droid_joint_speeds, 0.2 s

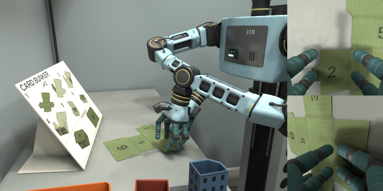R joints 80 20 -118 124 -159 87 116, 403 -22 820, 69 5 -72, -72 -5 -70, 4, tips 19 -10 131, 19 10 131, -19 10 131, -19 -11 131. L joints 44 27 -56 106 -138 95 -26, 477 76 839, 25 -8 -97, 8 -99 10, 49, tips 19 33 131, 19 -32 132, -19 -35 131, -19 32 132. Torso joints 666. Base. Camera 804 670 1204, -36 -88 -29, -92 39 -2

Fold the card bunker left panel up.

[0.00, 0.00, 0.00, 0.00, 0.00, 0.00, 0.00, 0.86, 0.000, 0.000, 0.000, 0.000, 0.000, 0.000, 0.000, 0.000, 0.000, 0.000, 0.000, 0.000, 0.17, -0.15, 0.02, 0.00, 0.08, 0.20, 0.09, 0.57, 0.000, 0.000, 0.000, 0.000, 0.000, 0.000, 0.000, 0.005, -0.003, 0.000, 0.000, 0.000, 0.000, 0.000, 0.000, 0.00]
